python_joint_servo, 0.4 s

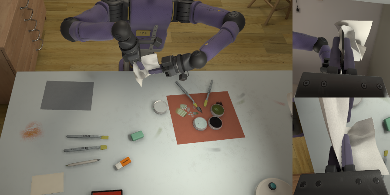R joints 112 43 -73 105 -67 87 -23, 362 -56 223, 6 43 -90, 100 0 6, 2. L joints 129 41 -121 103 -7 43 100, 368 -14 203, -11 -87 -47, 99 -13 0, 3. Torso joints 245. Camera 983 -156 958, -54 12 -83, 8 99 9
right.servo_j([1.954, 0.754, -1.268, 1.837, -1.161, 1.526, -0.397])
right.gripper.move(0.002)
left.servo_j([2.259, 0.712, -2.104, 1.795, -0.115, 0.753, 1.750])
left.gripper.move(0.003)
torso.move(0.245)

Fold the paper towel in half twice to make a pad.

right.servo_j([1.953, 0.753, -1.270, 1.838, -1.156, 1.532, -0.398])
right.gripper.move(0.000)
left.servo_j([2.423, 0.642, -2.189, 1.742, -0.189, 0.854, 1.894])
left.gripper.move(0.005)
